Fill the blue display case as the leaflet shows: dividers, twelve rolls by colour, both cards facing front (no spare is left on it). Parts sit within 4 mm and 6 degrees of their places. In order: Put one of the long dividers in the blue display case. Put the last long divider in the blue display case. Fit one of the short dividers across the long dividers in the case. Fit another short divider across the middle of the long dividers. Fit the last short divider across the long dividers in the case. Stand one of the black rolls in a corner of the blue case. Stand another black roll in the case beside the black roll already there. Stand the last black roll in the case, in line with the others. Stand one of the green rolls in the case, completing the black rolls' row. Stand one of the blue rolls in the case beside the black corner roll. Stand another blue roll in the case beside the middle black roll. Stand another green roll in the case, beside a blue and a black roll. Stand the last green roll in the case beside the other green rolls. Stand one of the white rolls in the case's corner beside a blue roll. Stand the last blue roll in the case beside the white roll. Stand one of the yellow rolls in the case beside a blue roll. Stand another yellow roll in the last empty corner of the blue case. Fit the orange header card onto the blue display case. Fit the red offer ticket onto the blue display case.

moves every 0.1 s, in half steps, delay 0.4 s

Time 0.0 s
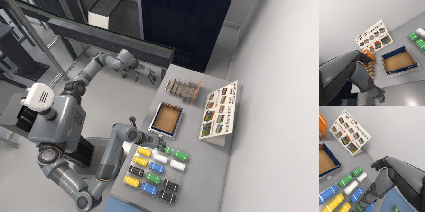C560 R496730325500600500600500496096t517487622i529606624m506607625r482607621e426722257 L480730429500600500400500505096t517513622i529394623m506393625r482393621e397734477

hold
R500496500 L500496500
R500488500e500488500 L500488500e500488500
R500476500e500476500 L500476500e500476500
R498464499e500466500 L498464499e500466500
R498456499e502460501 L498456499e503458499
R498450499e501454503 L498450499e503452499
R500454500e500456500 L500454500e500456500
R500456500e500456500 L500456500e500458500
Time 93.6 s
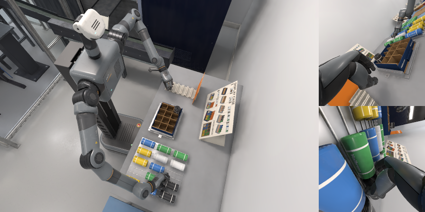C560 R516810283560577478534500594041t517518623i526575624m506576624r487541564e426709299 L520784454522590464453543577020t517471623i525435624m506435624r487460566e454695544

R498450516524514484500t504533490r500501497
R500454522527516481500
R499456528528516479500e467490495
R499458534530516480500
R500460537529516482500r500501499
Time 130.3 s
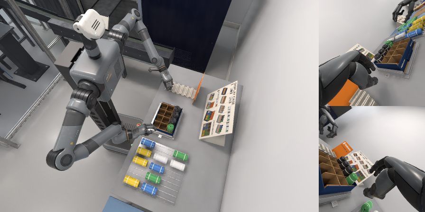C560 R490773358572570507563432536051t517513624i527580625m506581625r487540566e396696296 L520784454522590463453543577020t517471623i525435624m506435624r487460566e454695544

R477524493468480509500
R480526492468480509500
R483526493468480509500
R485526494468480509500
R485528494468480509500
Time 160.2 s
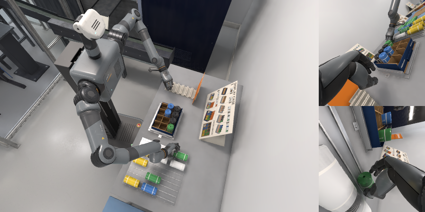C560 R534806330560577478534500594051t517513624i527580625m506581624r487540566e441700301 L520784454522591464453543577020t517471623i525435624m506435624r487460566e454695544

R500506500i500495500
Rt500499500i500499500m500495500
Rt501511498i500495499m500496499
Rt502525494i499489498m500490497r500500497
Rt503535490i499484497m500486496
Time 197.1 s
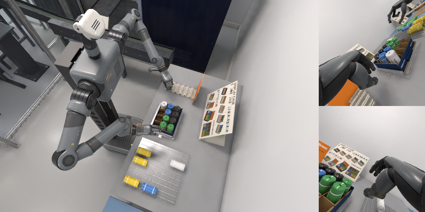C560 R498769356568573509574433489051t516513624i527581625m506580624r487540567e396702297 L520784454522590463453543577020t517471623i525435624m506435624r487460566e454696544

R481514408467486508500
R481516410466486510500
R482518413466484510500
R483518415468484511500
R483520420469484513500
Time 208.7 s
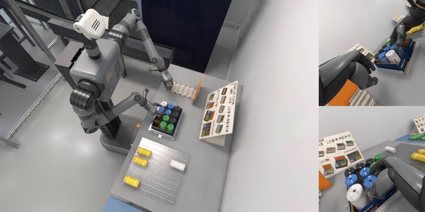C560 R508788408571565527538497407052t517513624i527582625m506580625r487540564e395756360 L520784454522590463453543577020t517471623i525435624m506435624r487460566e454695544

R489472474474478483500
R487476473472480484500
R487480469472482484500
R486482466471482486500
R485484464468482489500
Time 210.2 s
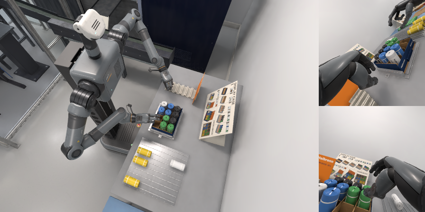C560 R496772381577562518564429472051t517513624i527581625m506580625r487540567e389733316 L520784454522590463453543577020t517471623i525435624m506435624r487460566e454695544

R478510452464486503500
R478510452465486505500
R478512454465486505500
R478512454465486505500
R478514454467486508500
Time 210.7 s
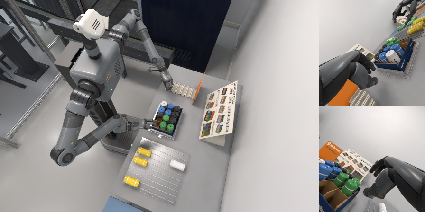C560 R490773368575566506566425506051t517513624i527581625m506580625r487540567e387716305 L520784454522590463453543577020t517471623i525435624m506435624r487460566e454695544

R477516456467484508500
R476518458467484508500
R477520460468484511500
R478520463469482511500
R480520464469480511500
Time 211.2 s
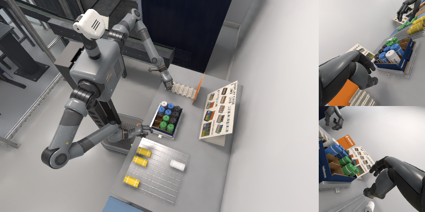C560 R484777355571570493567436538051t517513624i527581625m506580625r487540567e388700299 L520784454522590463453543577020t517471623i525435624m506435624r487460566e454695544

R481520466469480511500
R482520471471480512500
R481522473471478512500
R481522477473476513500
R482522482473476513500
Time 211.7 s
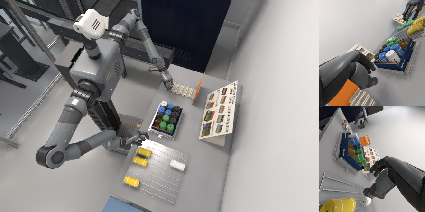C560 R478783344566573484562458566051t517513624i527581625m506580625r487540567e390687296 L520784454522590463453543577020t517471623i525435624m506435624r487460566e454695544

R484522485476474512500
R486524488478474512500
R486524492481478510500
R490522498486482507500
R493522501493490506500
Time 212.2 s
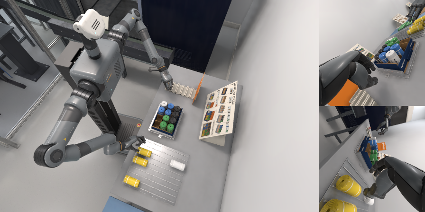C560 R473789337562575478548485586051t517513624i527581625m506580625r487540567e393680296 L520784454522590464453543577020t517471623i525435624m506435624r487460566e454695544

R497520501
R498514499500500500500
R500508500
R500504500
hold
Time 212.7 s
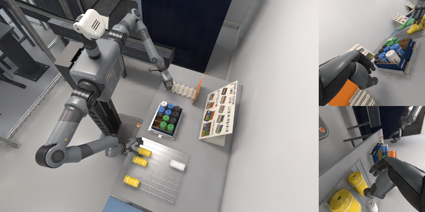C560 R470795336560577478534500594051t517513624i527581625m506580625r487540567e394681296 L520784454522590464453543577020t517471623i525435624m506435624r487460566e454695544

hold
R501514498
R503528497
R503536499
R500538500
R498534499
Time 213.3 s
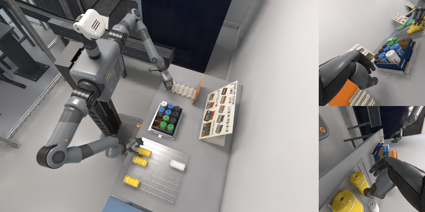C560 R470797336561577478534500594051t517513624i527581625m506580625r487540567e393684296 L520784454522590464453543577020t517471623i525435624m506435624r487460566e454695544

R498526499t500502500i500498500m500499500
R500516500t500504500m500498500
R500510500t500502500i500498500m500498500
R500506500t500504500i499494500m500495500
R500504500t500504500m500495500
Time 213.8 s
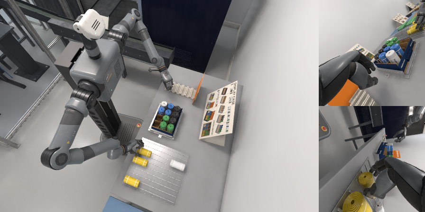C560 R470806336561576478534500594051t517513624i527581625m506580625r487540567e392694296 L520784454522591464453543577020t517471623i525435624m506435624r487460566e454695544

Rt500501500i500499500m500498500
R500502500t501513498i500495499m500495499r500500499
Rt502526494i499489497m500489496r500500497
Rt503533491i499485497m500486495
R500500500i499485497m500486495r500500497
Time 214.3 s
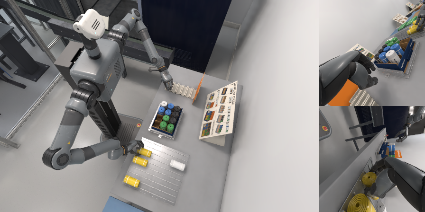C560 R470809336561576478534500594044t516516624i526576625m506576625r487540567e392696297 L520784454522590464453543577020t517471623i525435624m506435624r487460566e454695544

R500492500t504532491i499485497m500485496r500500497
R500482500i499484497r500500497
R501470503503504499500r500500497
R505464504507512499500
R505462509514522497500r500501497
R505462513519528495500
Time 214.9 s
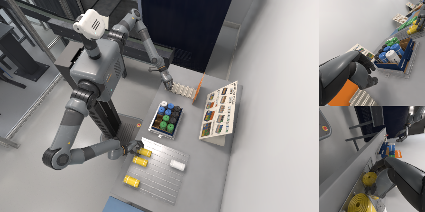C560 R470808336561577478534500594040t516519623i526576625m506576624r487540563e392696297 L520784454522590464453543577020t517471623i525435624m506435624r487460566e454695544

R504464517522530494500
R505466519524530495500r500501498
R506468522524528495500
R509468525525528493500
R510468528525526491500
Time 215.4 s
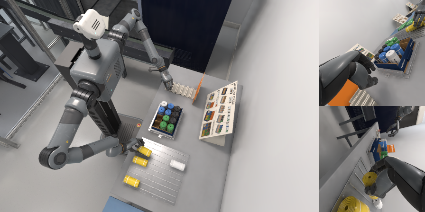C560 R471799337559578477548490587040t516519623i526576625m506576624r487541558e392689296 L520784454522590464453543577020t517471623i525435624m506435624r487460566e454695544

R509470530527526492500
R509472532529524492500
R510472534529524492500
R511474537529524492500
R514476540529522492500e476538512
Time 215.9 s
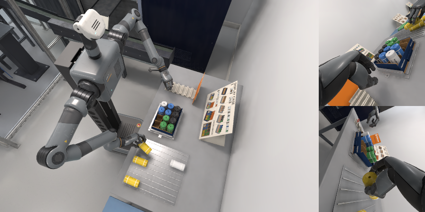C560 R473790344557580480568468566040t516519623i526576625m506576624r487542556e390689296 L520784454522590464453543577020t517471623i525435624m506435624r487460566e454695544

R513478538526518493500e436558536
R509482532524516495500e391572566
R507484526523518496500e376582597
R509482530526520495500e386584620
R514478536528520494500e412576626
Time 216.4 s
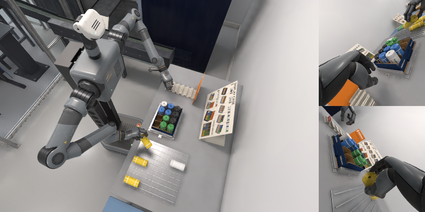C560 R476783354558580489577449537040t516519623i526576625m506576624r487542556e387695298 L520784454522590464453543577020t517471623i525435624m506435624r487460566e454695544

R516480539530520495500e443564613
R518482540532520496500e466552594
R518484542534520496500e482544581
R518484542534520496500
R516486541534520496500
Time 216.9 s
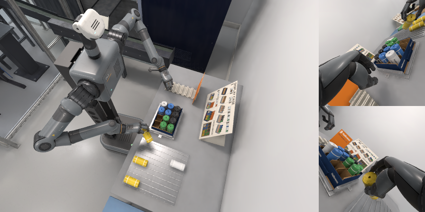C560 R479778363560580498580440509040t516519623i526576625m506576624r487542556e358716324 L520784454522590464453543577020t517471623i525435624m506435624r487460566e454695544

R518488540533520498500
R519490538532520500500
R519490538532520500500
R518492535532520500500e505522573
R519494534532520502500e509518573
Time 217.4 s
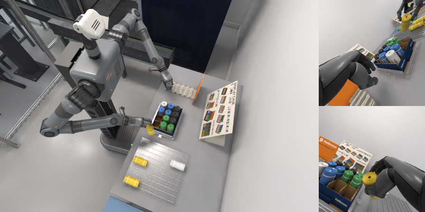C560 R484774375563577511576440475040t516519623i526576625m506576624r487542556e353728346 L520784454522590464453543577020t517471623i525435624m506435624r487460566e454695544

R519494532532520502500
R520496530532522502500
R522498526531522504500e521518543
R521498524530522506500e528524516
R520500519530522506500e533528509
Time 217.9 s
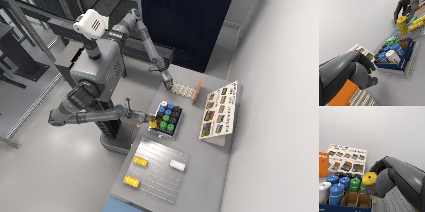C560 R489772385566572521569454444040t516519623i526576625m506576624r487542556e355735364 L520784454522590464453543577020t517471623i525435624m506435624r487460566e454695544

R521502517529524508500e537528509
R522504515527526507500t505532491m500485495r500501500e543528507
R521506511525524508500e543528505
R523506507520520508500e542526502
R520508504515516506500e538522498
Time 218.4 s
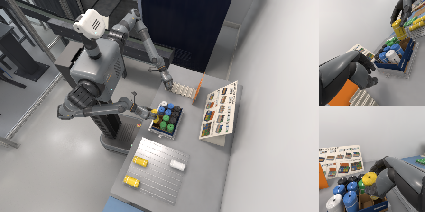C560 R495771392568568527555477420040t516519623i526576625m506576624r487542556e362741375 L520784454522590464453543577020t517471623i525435624m506435624r487460566e454695544

R510514502507508503500e524514488
R503516499e513510479
R498512499e509508478
R498506499e508506481
Re505502489
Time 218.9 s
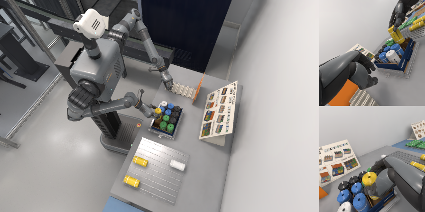C560 R501773395569567527538499407040t517519624i526576625m506576624r486543556e373748376 L520784454522590463453543577020t517471623i525435624m506435624r487460566e454695544

hold
R500500500
hold
R500500500
R504504502e509504493
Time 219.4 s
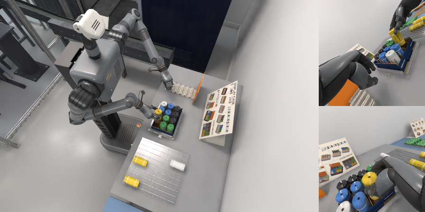C560 R501776395569567527537500407040t517519624i526576625m506576624r486543556e375749371 L520784454522590463453543577020t517471623i525435624m506435624r487460566e454695544

R506510502e515508484
R504512502e514508482
R502514501e510506480
R500520500e511504479
R497528501e512504475
R498538499e516506472
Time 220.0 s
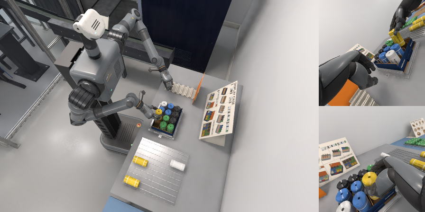C560 R502777396569567527537499407040t517519624i526576625m506576624r486543556e377750369 L520784454522590464453543577020t517471623i525435624m506435624r487460566e454695544

R501544498e511504483
R501540498e507502494
R500532500t502521495i499489498m500490497
R498520499t500505500i500497500m500498500
R498512499t500499500i500501500m500501500
